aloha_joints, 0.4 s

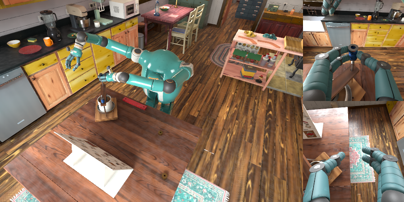R joints 84 95 -47 90 91 -77 110, 537 -463 1250, 66 -1 -75, -1 -100 0, 40, tips 0 -29 146, 12 28 147, -12 28 147. L joints 102 25 -72 80 -48 27 -128, 436 -273 1192, -4 -95 -32, -100 4 -1, 13, tips 0 15 145, 12 -17 146, -12 -15 146. Torso joints 487. Base. Camera 1152 555 1898, -65 -36 -67, -51 86 3
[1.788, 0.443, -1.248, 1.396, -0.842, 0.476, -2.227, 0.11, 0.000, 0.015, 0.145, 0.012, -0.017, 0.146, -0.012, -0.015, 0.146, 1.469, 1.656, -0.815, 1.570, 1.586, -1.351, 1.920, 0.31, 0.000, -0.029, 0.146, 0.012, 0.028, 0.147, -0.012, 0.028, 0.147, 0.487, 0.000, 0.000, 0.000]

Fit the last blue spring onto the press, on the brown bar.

[1.795, 0.443, -1.266, 1.401, -0.852, 0.476, -2.216, 0.00, 0.000, -0.016, 0.127, 0.012, 0.009, 0.133, -0.012, 0.010, 0.133, 1.469, 1.656, -0.815, 1.570, 1.586, -1.351, 1.920, 0.32, 0.000, -0.029, 0.146, 0.012, 0.028, 0.147, -0.012, 0.028, 0.147, 0.487, 0.000, 0.000, 0.000]
